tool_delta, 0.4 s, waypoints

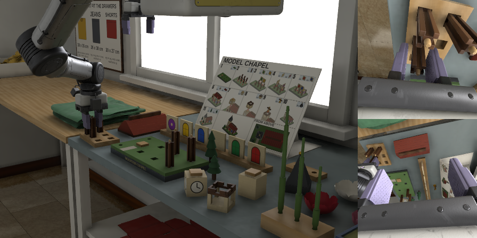R -152 101 1677, 0 100 0, 79 0 61, 94. L -289 395 1419, 0 100 0, 83 0 55, 31. Base. Camera 459, 0 26 97, 100 -1 0

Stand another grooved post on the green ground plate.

R500500500 L501501507500500500500 B500500500
